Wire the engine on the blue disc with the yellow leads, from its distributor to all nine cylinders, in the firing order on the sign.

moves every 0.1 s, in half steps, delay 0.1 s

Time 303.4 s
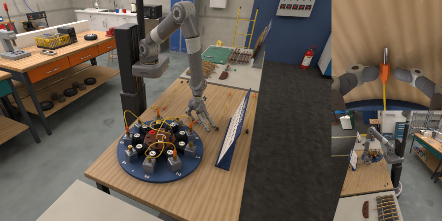C534 R547706515503600498571497430024t500475658i530622659m500522660r470622659e521544538

hold
Rt500504500i500502498m500496500r500502498
Rt500505500m500495500
Rt500505500m500495500
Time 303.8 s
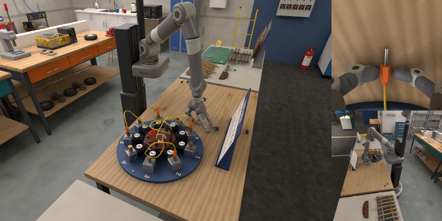C534 R547707515503600498572496430019t500478658i530622660m500520660r470621660e521544538

Rt500504500i500503497m500495500r500503497
Rt500503500m500495500
Rt500499500m500499500
Rt500500499i500503498m500497498r500503497
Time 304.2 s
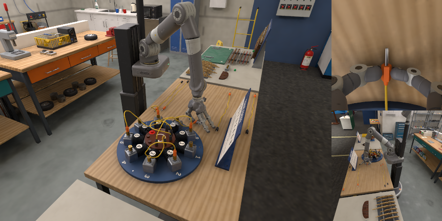C534 R547706515503600498572496430013t500480658i530621660m500516661r470621661e521544538

Rt500501498i500500499m500496497r500500499
Rt500503498i500498502m500495497r500499501
Ri500494505r500499501
Rt500503499i500492506m500496499
